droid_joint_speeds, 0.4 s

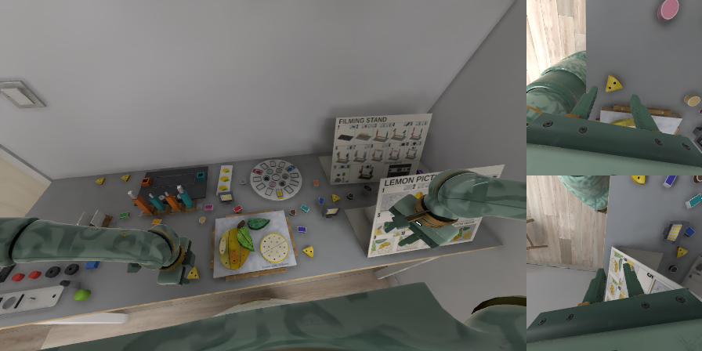R joints 41 98 -69 136 92 -75 133, 243 -400 192, 0 0 -100, 93 36 0, 32. L joints 74 46 -122 123 70 -73 16, 271 203 66, 0 0 -100, 99 -11 0, 58. Torso joints 435. Base. Head -8 50. Camera 113 -11 668, 64 -9 -77, -14 -99 0

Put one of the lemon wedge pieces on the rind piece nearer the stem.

[0.00, 0.00, 0.00, 0.00, 0.00, 0.00, 0.00, 0.71, -0.20, -0.10, 0.00, -0.25, -0.17, 0.16, -0.09, 0.54, 0.000, 0.000, 0.000, 0.000, 0.00, 0.00]
